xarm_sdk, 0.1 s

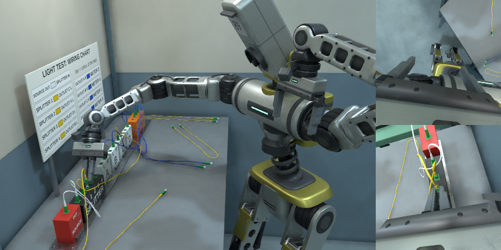R 586 -320 107, 35 45 -82, 79 -61 0, 7. L 159 176 387, 8 -5 -100, -1 -100 5, 110. Base. Camera 792 742 726, -46 -80 -39, -86 51 -3
right.set_servo_cartesian([585.9, -319.6, 106.5, 179.8, -34.9, 52.5])
right.set_gripper_position(57)
left.set_servo_cartesian([158.5, 176.0, 386.9, 177.1, -4.8, -0.2])
left.set_gripper_position(850)
base.move(0.0, 0.0, 0.0)

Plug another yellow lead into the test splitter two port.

right.set_servo_cartesian([586.1, -319.2, 100.1, 179.8, -34.9, 52.4])
right.set_gripper_position(3)
